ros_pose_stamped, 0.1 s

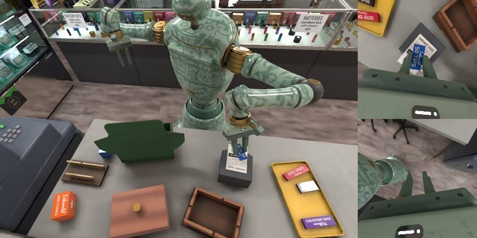R 399 -234 1050, 14 31 -94, 91 -42 0, 26. L 450 456 970, 21 31 -93, 81 -58 -1, 28. Base. Camera 839 537 1601, -45 -44 -78, -64 76 -6
right_pose: {position: {x: 0.3992, y: -0.2340, z: 1.0502}, orientation: {x: -0.829, y: -0.532, z: -0.146, w: 0.092}}
right_gripper: {position: 0.0260}
left_pose: {position: {x: 0.4499, y: 0.4561, z: 0.9704}, orientation: {x: -0.874, y: -0.448, z: -0.167, w: 0.092}}
left_gripper: {position: 0.0279}
base: {forward: 0.0000, left: 0.0000, turn_left: 0.000}

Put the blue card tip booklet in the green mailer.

right_pose: {position: {x: 0.3991, y: -0.2342, z: 1.0500}, orientation: {x: -0.829, y: -0.532, z: -0.147, w: 0.092}}
left_pose: {position: {x: 0.4519, y: 0.4142, z: 0.9700}, orientation: {x: -0.907, y: -0.379, z: -0.170, w: 0.074}}
left_gripper: {position: 0.0258}
base: {forward: 0.0000, left: -0.0001, turn_left: 0.000}
